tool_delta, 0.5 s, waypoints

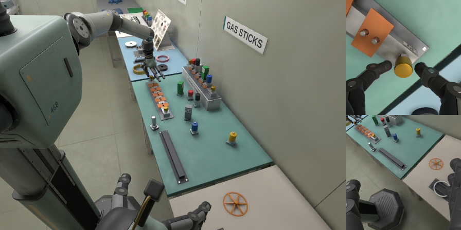R -22 336 154, 28 58 76, 90 13 -42, 126, tips 0 -75 145, 23 74 147, 0 74 147, -23 74 147. L -160 729 1237, 2 100 0, -80 1 60, 33, tips 0 26 145, 23 -102 130, 0 -25 147, -23 -103 129. Base. Camera 798, 0 67 75, 100 0 0

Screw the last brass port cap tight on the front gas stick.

R500500500500500500500 L500501500500500369501t500500500i500499500m500500500r500500500 B500500500
